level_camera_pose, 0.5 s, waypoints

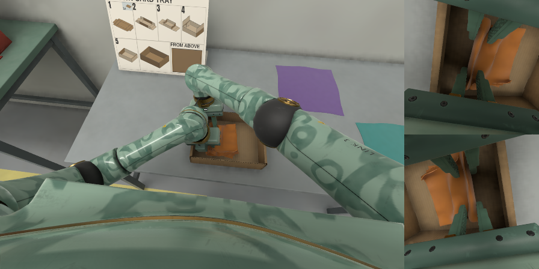R 35 586 331, 20 94 -29, -97 24 10, 20. L 25 586 257, 25 96 14, 97 -24 -11, 19. Base. Head 7 63. Camera 1400, 0 89 45, 100 0 0
R509647333520594471403524510020 L506646314525596514597476489019 B500500500 E500500

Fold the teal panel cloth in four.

R507645333509596472401512510020 L504645314514598515599488489019
